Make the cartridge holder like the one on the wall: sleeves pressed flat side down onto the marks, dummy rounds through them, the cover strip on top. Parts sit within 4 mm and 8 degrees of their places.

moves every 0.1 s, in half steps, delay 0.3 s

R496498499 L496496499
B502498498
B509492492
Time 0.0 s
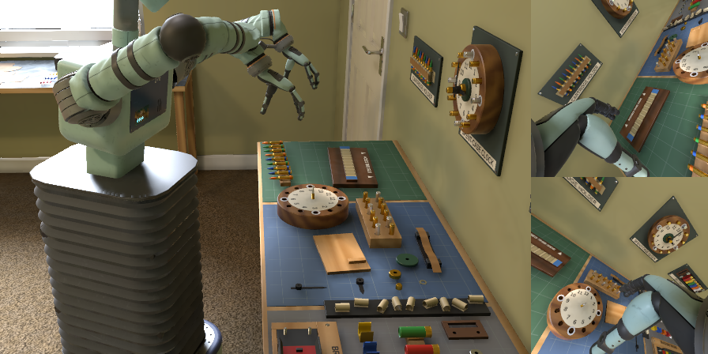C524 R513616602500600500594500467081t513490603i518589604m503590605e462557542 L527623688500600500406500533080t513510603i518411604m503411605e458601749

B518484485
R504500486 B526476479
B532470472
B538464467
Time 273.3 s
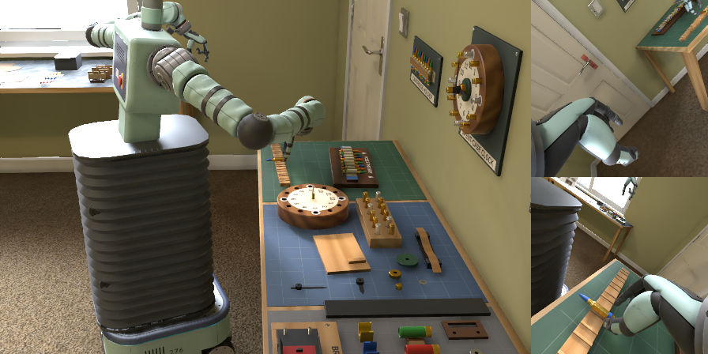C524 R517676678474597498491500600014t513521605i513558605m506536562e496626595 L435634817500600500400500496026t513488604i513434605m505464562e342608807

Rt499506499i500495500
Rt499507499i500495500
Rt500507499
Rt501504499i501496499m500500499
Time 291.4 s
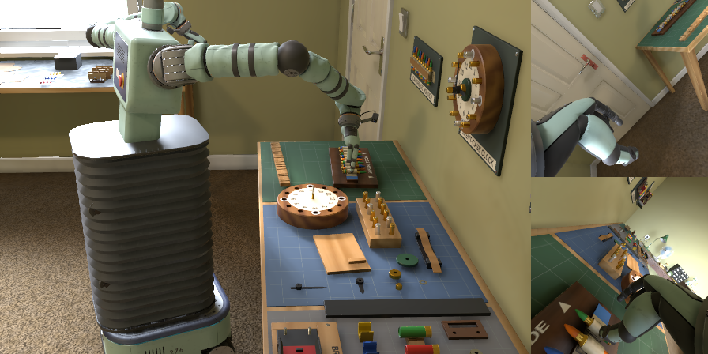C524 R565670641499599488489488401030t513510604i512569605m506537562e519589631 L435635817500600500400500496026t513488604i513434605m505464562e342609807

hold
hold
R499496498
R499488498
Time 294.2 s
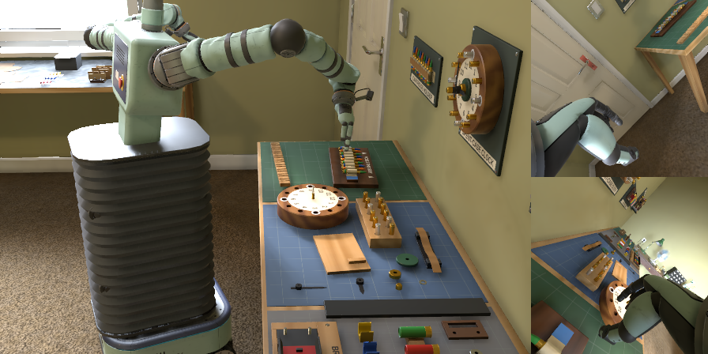C524 R560651634499599488490488401030t513510604i512569605m506537562e516574618 L435635810500600500400500494026t513488604i513434605m505464562e342608799

B488439516
B488438516
B488439515
B489443514
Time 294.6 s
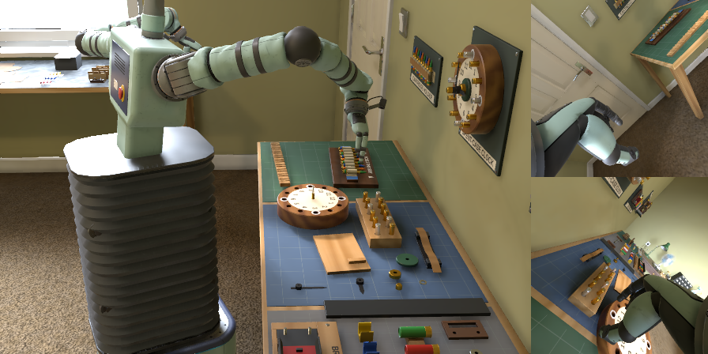C524 R567652615499599488495488401030t513510604i512569605m506537562e524574600 L435634785500600500401500490026t513488604i513434605m505464562e342608773

B490449513
B491457512
B493466509
B495476506
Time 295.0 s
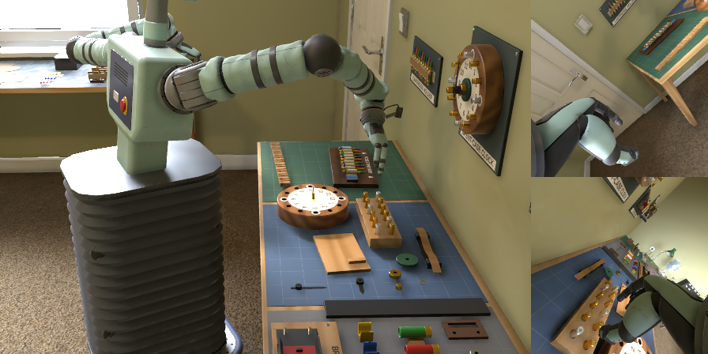C524 R576652596500599488499488401030t513510604i512569605m506537562e534574579 L436634760500600501401500485026t513488604i513434605m505464562e344609743

B498487503
hold
hold
R497496503
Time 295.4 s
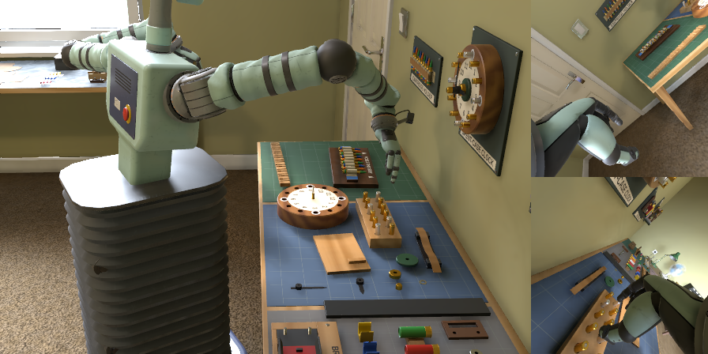C524 R581652586500599488502488401030t513510604i512569605m506537562e540574567 L437634747500600501401500483026t513488604i513434605m505464562e346609726

hold
hold
hold
hold
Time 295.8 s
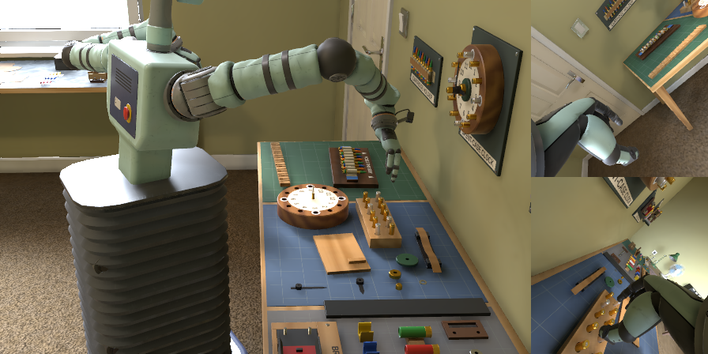C524 R581652588500599488502488401030t513510604i512569605m506537562e540574566 L437635748500600500401500483026t513488604i513434605m505464562e346609725

hold
hold
hold
Ri500501500
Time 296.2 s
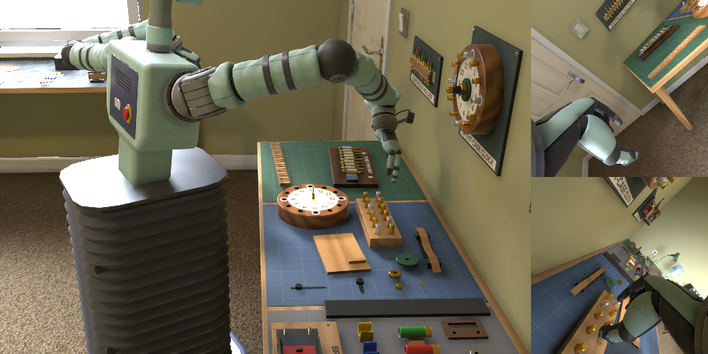C524 R581652587500599488502488401030t513510604i512569605m506537562e540574566 L437634747500600501401500483026t513488604i513434605m505464562e346609725

Rt500495501i501506501m499501510
Rt500488501i503513501m498511529
Rt500483499i505517499m498537540
Rt500485498i505514498m499549532
Ri503507498m500538515
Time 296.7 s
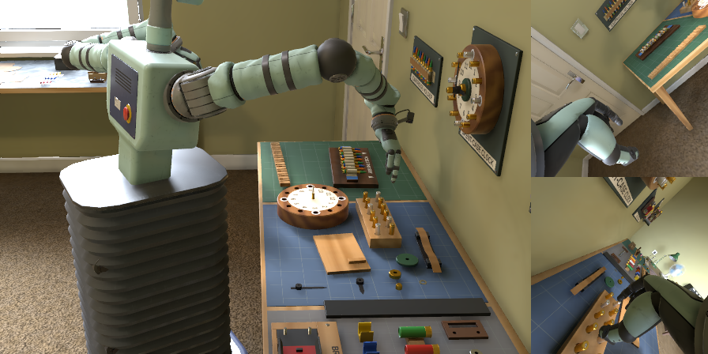C524 R581652587500599488502488401032t513509605i512570606m505536564e540574566 L437634747500600500401500483026t513488604i513434605m505464562e346609725

Rt500495499m500521502
Rm500510499
hold
R498498483506500500500t500505501i500492501m500494500
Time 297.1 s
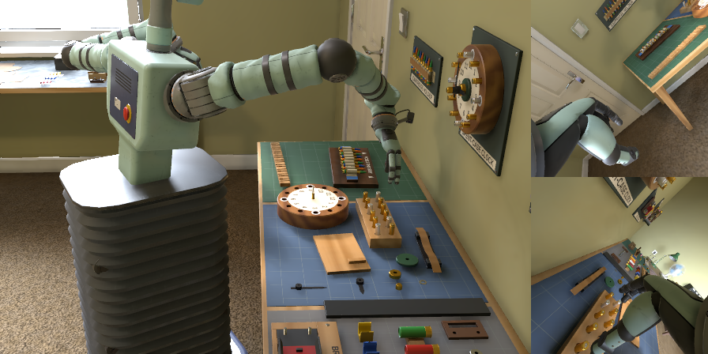C524 R581652587500599488502488401080t513491604i518588605m504580606e540574566 L437635747500600500401500483026t513488604i513434605m505464562e346609725

R496500455515500500500t500511501i500486501m500488500
R494502432520502501500t500512501i500486501m500488500
R493504419523502500500t500513500i500489500m500488500
R495504418525500501500t500512500i500489500m500488500
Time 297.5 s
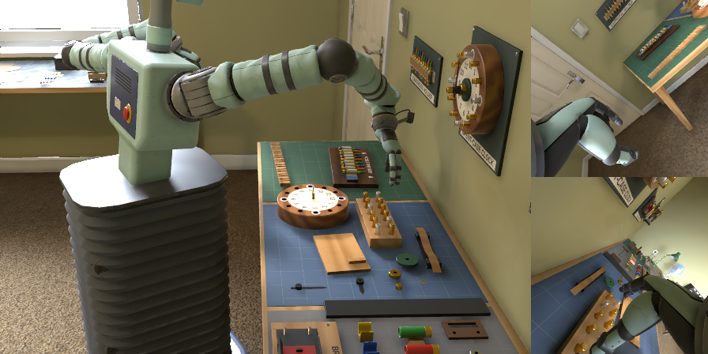C524 R581652586501599490502490401081t513490604i518587605m503587605e540574564 L437635748500600500401500483026t513488604i513434605m505464562e346609725

R497504418525500501500t500512500i500489500m500488500
R499506421525502501500t500512500i500489500m500488500
R501508421525502501500t500511500i500488500m500488500
R503510420525502501500t500510500i500494500m500489500
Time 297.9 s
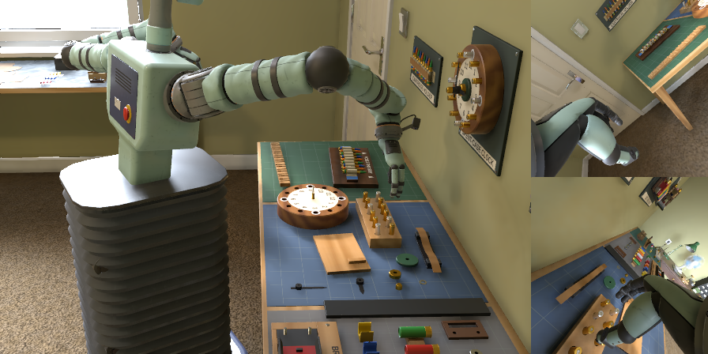C524 R580653570500600507501507400053t513506605i518570606m504571605e533574544 L437634747500600500401500483026t513488604i513434605m505464562e346609725

R505512421525502501500t500509500i500494500m500494500
R506514423525500501500t500501499i500496499m500499499
R508516424525500499500t500503499i500494499m500498499
R510516424525502499500t500502500i500499500m500499500
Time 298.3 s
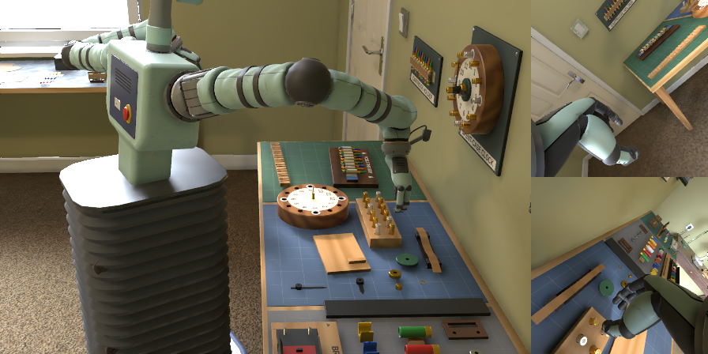C524 R581655553500596526500526404026t513519605i518557606m504557606e523576528 L437634747500600500401500483026t513488604i513434605m505464562e346609725

R512518425525502501500t500503500i500498500
R519522429525502501500t500503500m500499500
R530526436523502498500t500499500i500501500
R541530455521502498500t500501500m499500500
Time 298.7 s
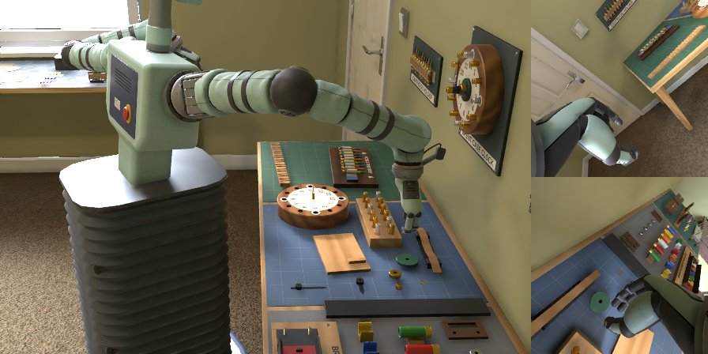C524 R583659537500589545499545411017t513523604i518552605m504554605e516578521 L437634747500600500401500483026t513488604i513434605m505464562e346609725

R555536482517500498500m500501500
R552538500511500499500t500501500
R537540508
R521530508
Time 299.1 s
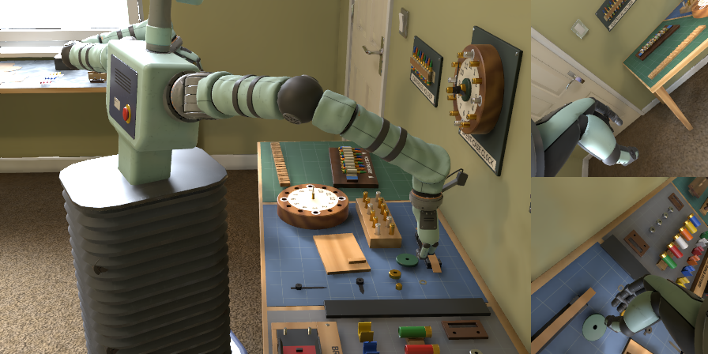C524 R589665523501579561498561421016t513524604i518553605m503553605e522584525 L437634747500600501401500483026t513488604i513434605m505464562e346609725

R507512504
hold
hold
hold
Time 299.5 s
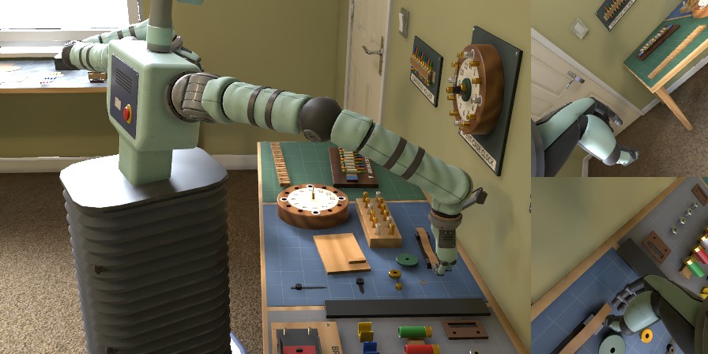C524 R598674524501576565498565424016t513525604i518553605m504554605e531597534 L437634747500600501401500483026t513488604i513434605m505464562e346609725

hold
hold
hold
R495496503
hold
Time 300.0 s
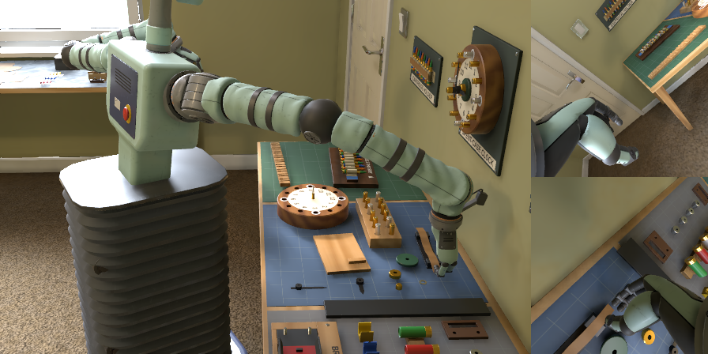C524 R599674524501577564498564423016t513525604i518553605m504554605e531597534 L437634747500600501401500483026t513488604i513434605m505464562e346609725

hold
hold
R498510499
R498524501
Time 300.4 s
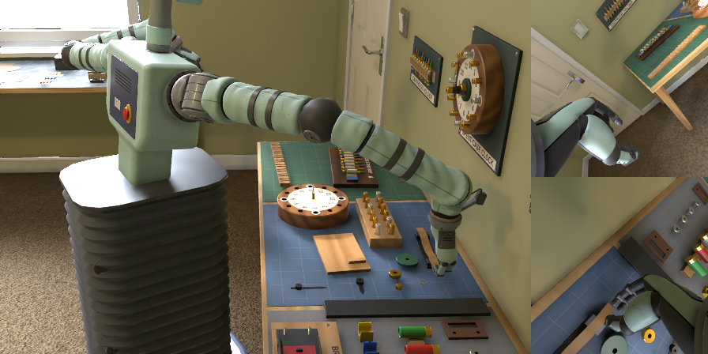C524 R598674524501577564498564423016t513525604i518553605m504554605e531597534 L437634747500600501401500483026t513488604i513434605m505464562e346609725

R498524501
R498516501
R497508503
R498500508
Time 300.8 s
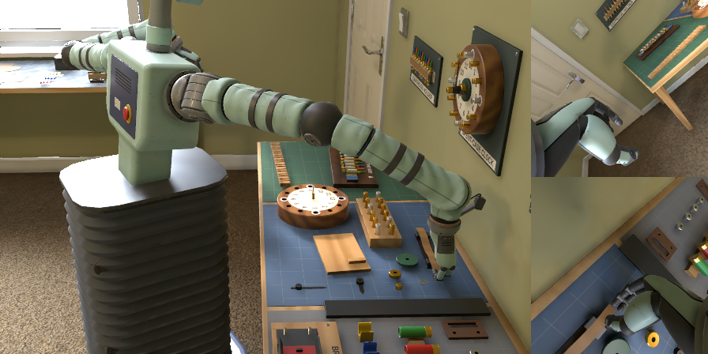C524 R598678524501577564498564423016t513525604i518553605m504554605e532599535 L437634747500600500401500483026t513488604i513434605m505464562e346609725

R499498512
R499498512
R497498510
R498498506
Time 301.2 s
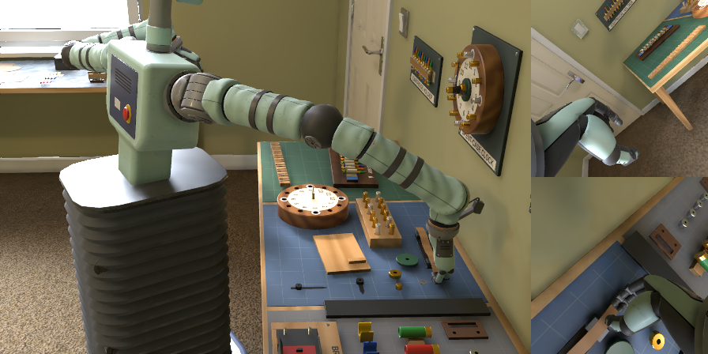C524 R598680526501577564498564423016t513525604i518553605m504554605e532600535 L437634747500600501401500483026t513488604i513434605m505464562e346609725

Rm500500501
hold
hold
Rt500504500i500495500m500495500
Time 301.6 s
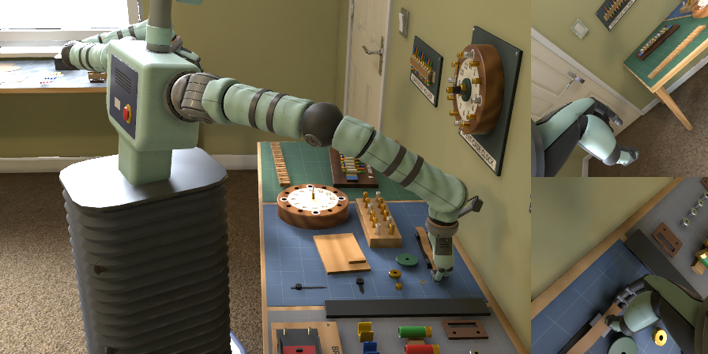C524 R598680527501577564498564423016t513525604i518553605m504553605e532599535 L437634747500600501401500483026t513488604i513434605m505464562e346609725

R498496501m500494500
R498492501t500504500i500495500m500494499
R498490499t500504500i500495500m500494499
R498488499i500495500m500495500
R498486501t500504500i500494500m500495500
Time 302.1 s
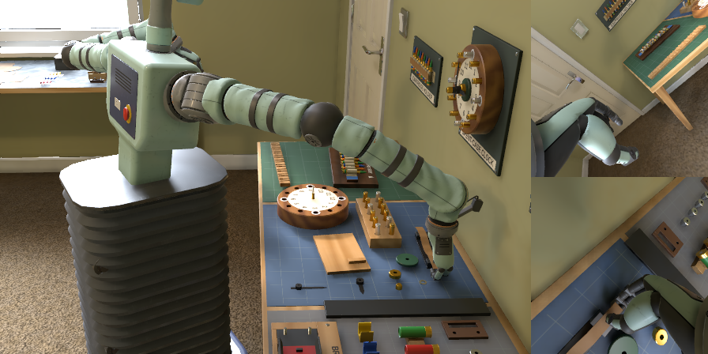C524 R598680527501577564498564423008t513528604i518550605m504549606e532599535 L437634747500600501401500483026t513488604i513434605m505464562e346609725

R498486501t500504500
R498484501t500503500
R493470502t500503498i499496498m500499499e499472498
R487454501t500507497i499494497m500498498e489456489
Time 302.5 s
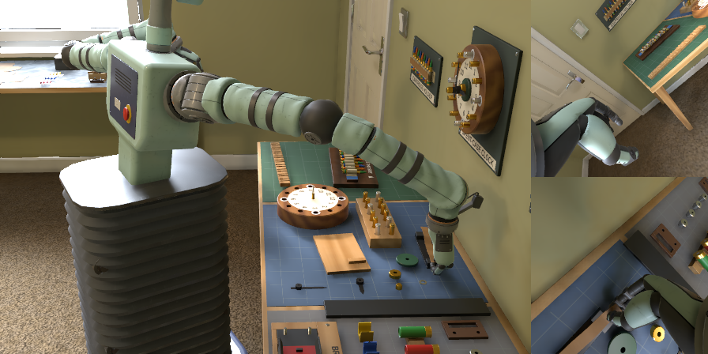C524 R598678528501577564499564423000t513532604i518545606m504543605e532598534 L437634747500600501401500483026t513488604i513434605m505464562e346609725

R482434499t501511496i499493497m500497498
R477416500i500495498
R473400499502504501500
R471392500502510501500t501509497i500494498
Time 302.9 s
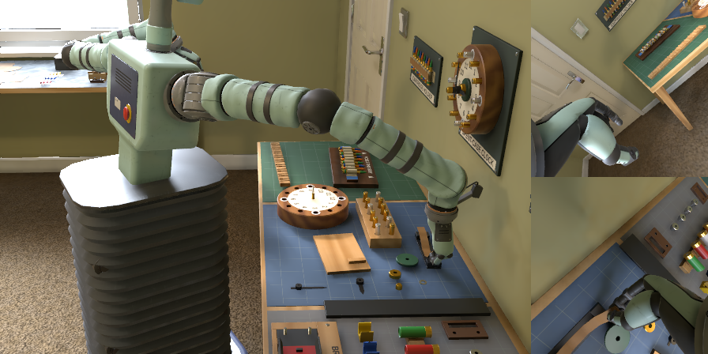C524 R597670528502577564498564423000t513532604i517542605m503542605e530591533 L437634747500600501401500483026t513488604i513434605m505464562e346608725

R465390501502516501500
R458390501504522501500
R449392503504526501500
R442400509502526501500
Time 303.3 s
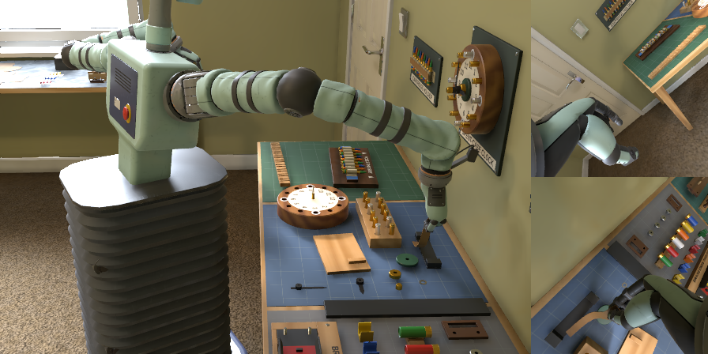C524 R591649528505576564495565424000t513533604i518543605m503543605e520579524 L437634747500600501401500483026t513488604i513434605m505464562e346608725

R441414534502524501500
R448430562504524501500
R461456589504526501500e488508492
R473480607503524503500e511504505
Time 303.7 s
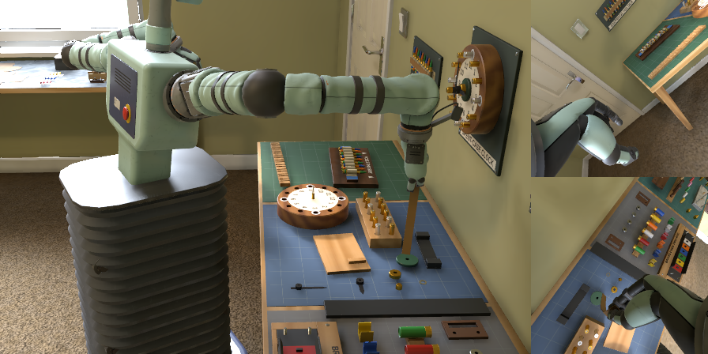C524 R580627530519575563481566427000t513533604i518543606m503543605e504576514 L437634747500600501401500483026t513488604i513434605m505464562e346608725

R484494614503514503500e525496513
R487498615
R489496615502500499500
R489496615
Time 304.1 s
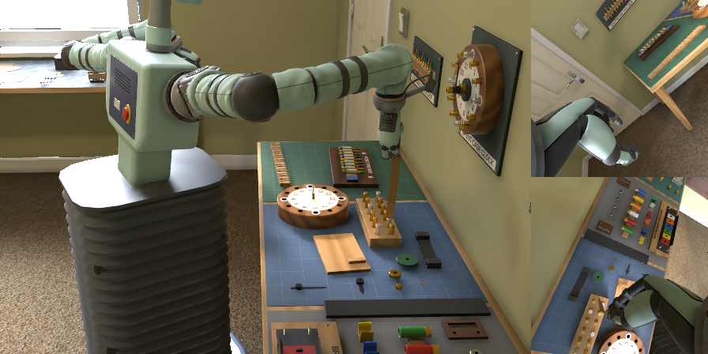C524 R573619550530574560468567433000t513533604i518543606m503543605e499577511 L437635747500600500401500483026t513488604i513434605m505464562e346609725

R492496614504498501500
R494498614504496501500
R494498614504490499500
R494498614504484499500
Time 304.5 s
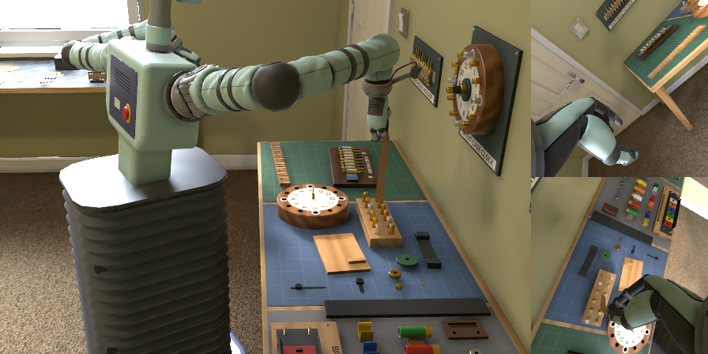C524 R572619579530573561468568434000t513533604i518543606m503543605e511573520 L437634747500600501401500483026t513488604i513434605m505464562e346608725

R494498614504482501500
R494498612502482501500
R494500614502482499500e548484583
R494502614504482499500e543486586
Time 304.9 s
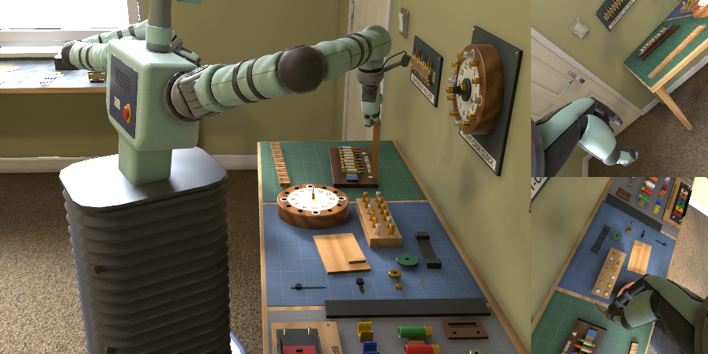C524 R571619601526572564474569432000t513533604i518543606m503543605e520569529 L437634747500600501401500483026t513488604i513434605m505464562e346608725

R494500614504482501500
R494502614504482501500
R494504614504482499500
R494504612504482499500
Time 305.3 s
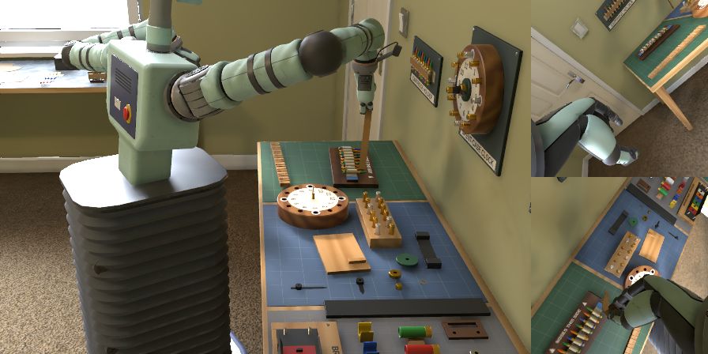C524 R570619626517572568483570430000t513533604i518543606m503543605e531566547 L437634747500600501401500483026t513488604i513434605m505464562e346609725

R496506613504482501500
R496506615504484501500
R494506614504488499500
R492508612
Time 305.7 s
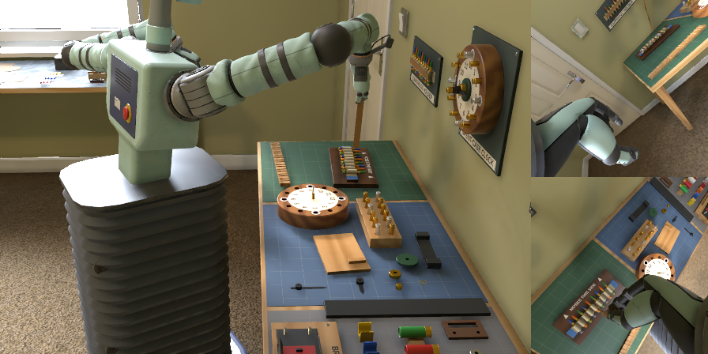C524 R569620652507571571493571430000t513533604i518543606m503543605e538566568 L437635747500600501401500483026t513488604i513434605m505464562e346608725

R491508609
R492506606504500499500
R494510590
R494514569
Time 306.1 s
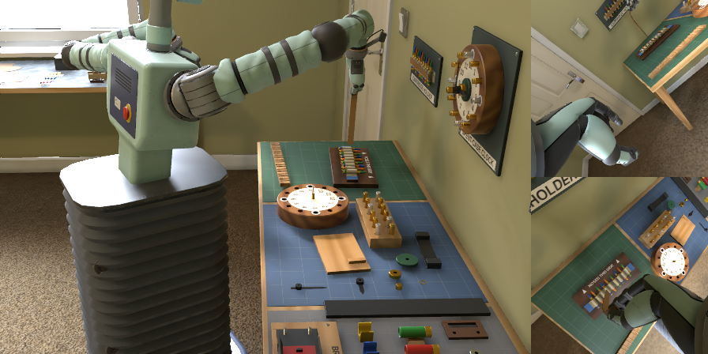C524 R568622677502570572498572430000t513533604i518543606m503543605e539569592 L437635748500600500401500483026t513488604i513434605m505464562e346608725

R495520542
R497522518
R499512504
hold
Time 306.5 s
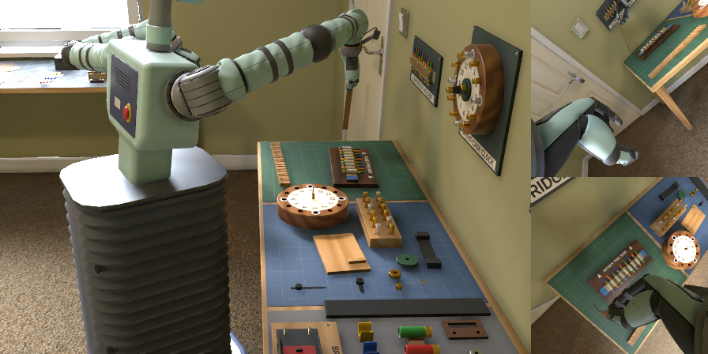C524 R567624695502569572498572431000t513533604i518543606m503543605e533575613 L437635748500600500401500483026t513488604i513434605m505464562e346608725

R499500498
hold
hold
hold
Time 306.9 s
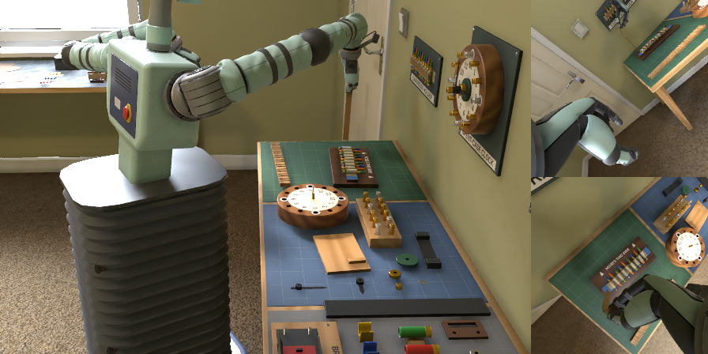C524 R568627697502568573498573432000t513533604i518543606m503543605e532578616 L437635747500600500401500483026t513488604i513434605m505464562e346608725

hold
hold
Ri499493497
R498496493
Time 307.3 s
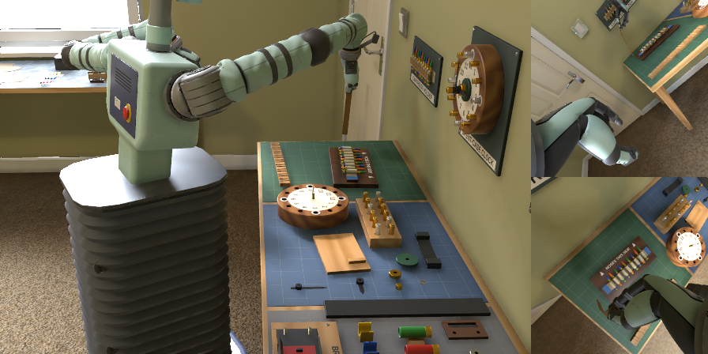C524 R568627697502568573498573432000t513533604i518543606m503543605e532578617 L437635748500600500401500483026t513488604i513434605m505464562e346608725

hold
hold
hold
R497512495 L528508505500502500500t500502500i500498500
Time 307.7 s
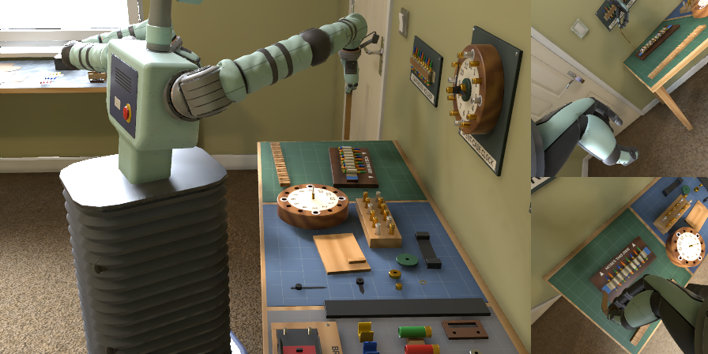C524 R568627697502568573498573432000t513533604i518542605m503543605e532578616 L437635748500600500401500483026t513488604i513434605m505464562e346608725

R494526490501500498500t501508497i499495498m500498499 L561522512501504498500
R496534478501500496500t501507497i499496498 L586532519501504496500i500498500
R497538464501500496500t501506498 L600536521501504496500
R499540450501500496500 L607538519501506496500
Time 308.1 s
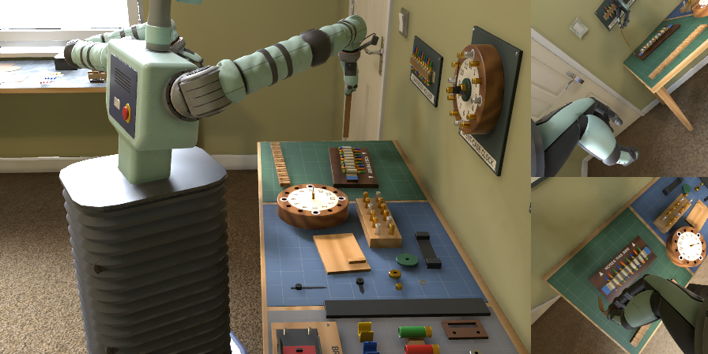C524 R567629696502568573498573432000t513533604i518542605m503543605e532578616 L441636749500600500401500484027t513488604i513433605m505464562e348608727

R497538443t500505499i499497499 L606536514502506494500
R497530451 L583526508e586434542
R497522464t500505498 L559514506e562494529
R496520470m501499500 L553512504501502496500
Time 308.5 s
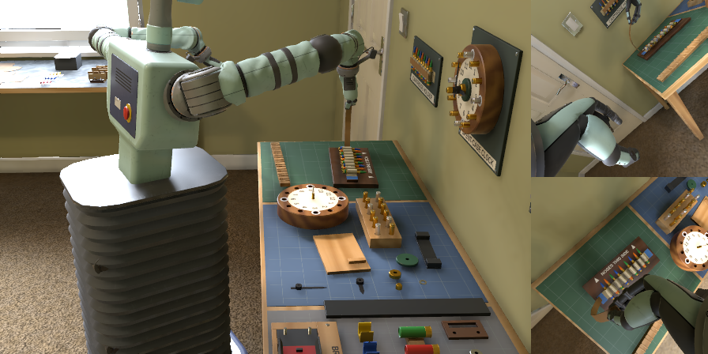C524 R567638688505568573501574432000t513533604i518543605m503543605e537580606 L464646753502600500401502488029t512490604i513432605m505464562e364599741

R496520468e507502481 L558514499501504496500
R499526458e508504469 L580518489501504496500
R500538448i500497499 L601520478501504496500
R499546444 L611518464501506496500
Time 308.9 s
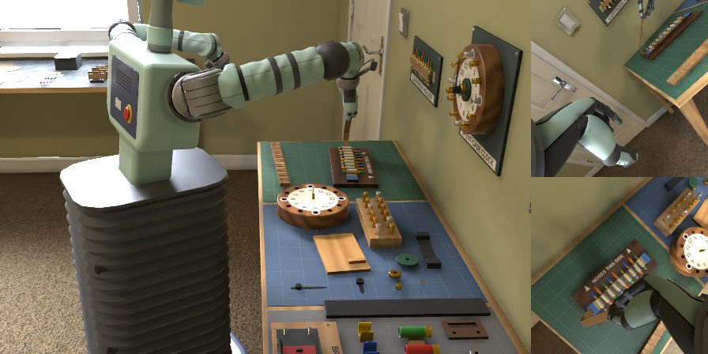C524 R566644680505568574501574432000t513533604i517543605m504543605e541581597 L478651755504600500401503490029t512490604i513432605m505464562e379596749

R499548444 L610514455502506494500
R498548446 L605510448502504494500
R496546447 L601506442502504494500
R497546449 L598506438501504496500
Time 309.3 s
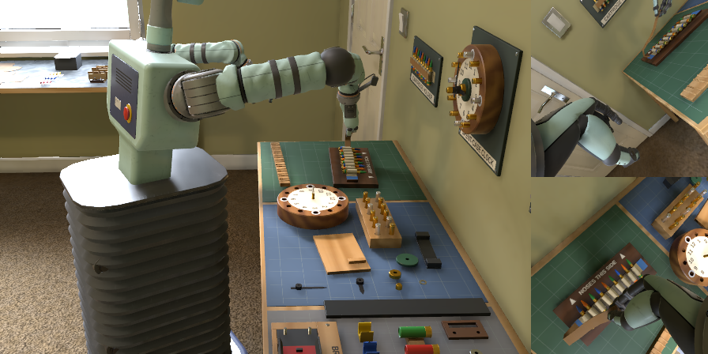C524 R566654670505568574501574432000t513533604i517543605m504543605e543583588 L501656749505600500400505494029t512490604i513432605m505464562e399615753

R498546454 L598506436501504496500
R497540458 L598504436500506494500
R498532460 L596504435500506494500
R499518466 L596504437499504496500
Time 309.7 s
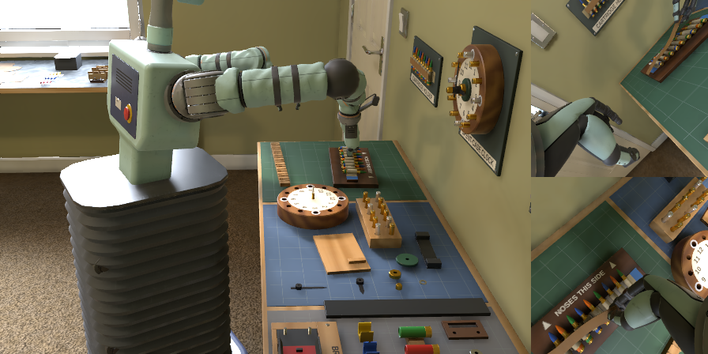C524 R566665659505568574501574432000t513533604i517543605m504543605e544588579 L524658736508600500400508498029t512490604i513432605m505464562e422625750

R497506474 L598504438499504496500
R496500484 L595506439
R497498495 L590506442501500496500
L573504453
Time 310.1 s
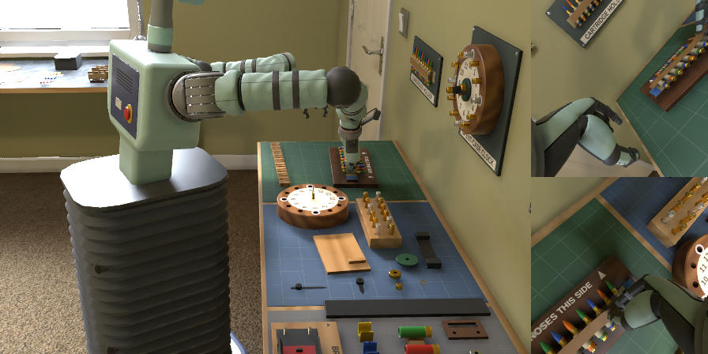C524 R566671651505568574501574432000t513533604i517543605m504542605e544591573 L546659722510599500401510502029t512490604i513432605m505464562e444628740

L553502467
L526502482499500498500
hold
hold
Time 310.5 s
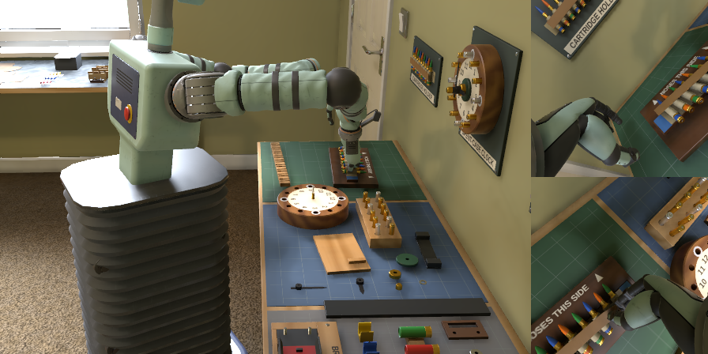C524 R566672650505568573501573432000t513532604i517543605m504542605e544591571 L565661710511599500401511503029t512490604i513432605m505464562e463627726

hold
L498496501
hold
R498498499
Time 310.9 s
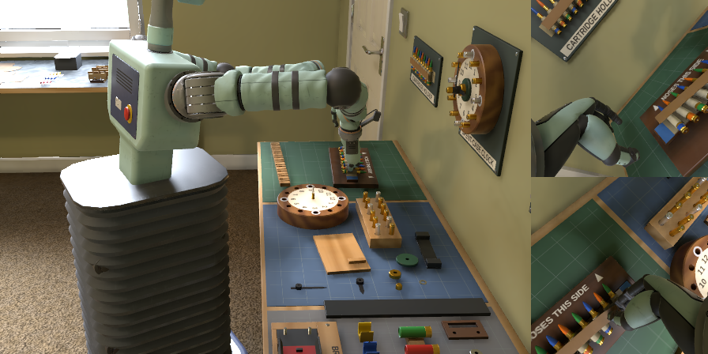C524 R566671650505568573501573432000t513532604i517543605m504542605e544591571 L567661708512599500401512503029t512490604i513432605m505464562e466626723

R497498495500496500500
R498498493500494500500
R498498491500494500500
R498496491501492498500
R500496494501492498500
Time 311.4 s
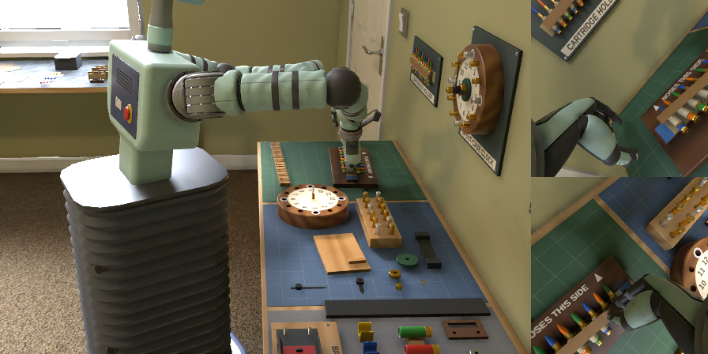C524 R566672649503568573502573432000t513532604i517543605m504542605e544591571 L567661709512599500401512503029t512490604i513432605m505464562e466626723

R499496496
R497496497500498500500
hold
hold
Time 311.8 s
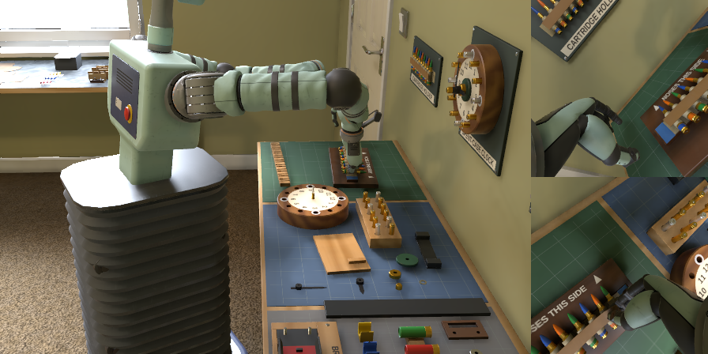C524 R566672647500568574506574432000t513533604i517543605m504543605e544591569 L567661709512599500401512503029t512490604i513432605m505464562e466626723

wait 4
R497498503
Rt501504499m499498499
R498496501
hold
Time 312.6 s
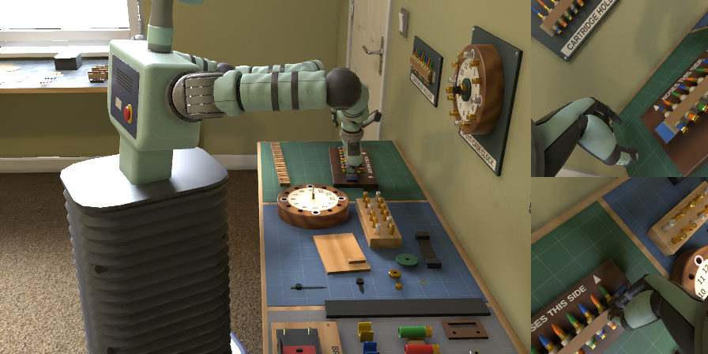C524 R566672647499568574506574432000t513533604i517543605m504543605e544591569 L567661709512599500401512503029t512490604i513432605m505464562e466626723

hold
R497496497500502500500
R497496497500504500500
R496498499
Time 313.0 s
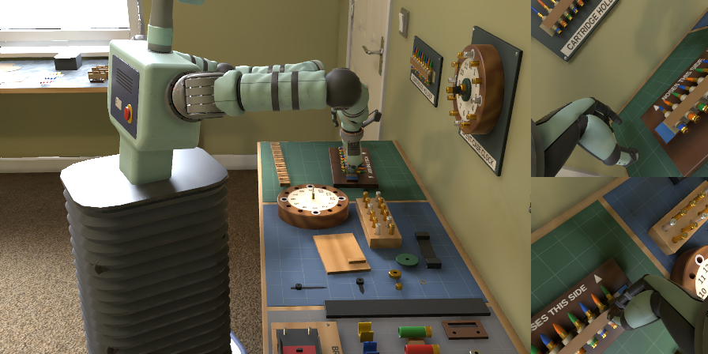C524 R566672648499568574506573432000t513532604i517543605m503542605e544591569 L567661709512599500401512503029t512490604i513432605m505464562e466626723

hold
hold
hold
hold
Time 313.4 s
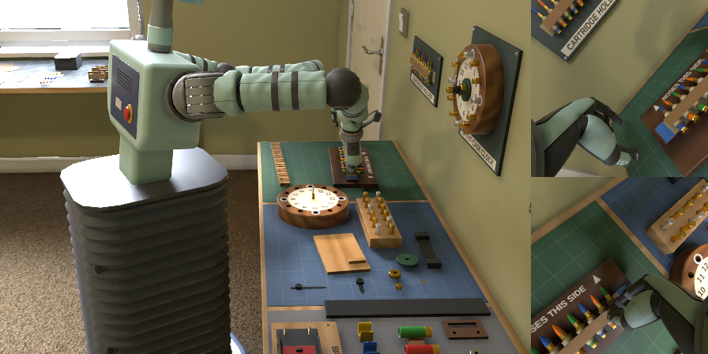C524 R565672647500568574505574432000t513532604i517543605m503542605e544591569 L567661709512599500401512503029t512490604i513432605m505464562e466626723

L506504479
L514514456
L521520437
L525522430
